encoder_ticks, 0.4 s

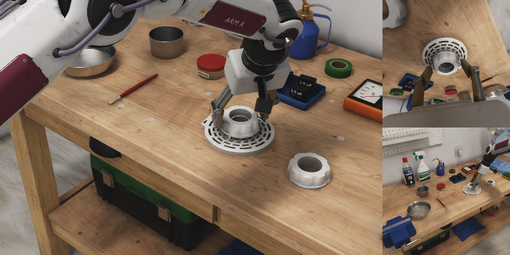R joints 11 58 61 27 54 -80, 738 -33 52, 23 33 -92, -82 58 0, 86. Camera -15 -525 685, 62 51 -60, 63 -78 0
2170,2703,2746,2353,2661,1138,86

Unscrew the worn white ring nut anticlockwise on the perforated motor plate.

2129,2625,2908,2288,2452,1506,86
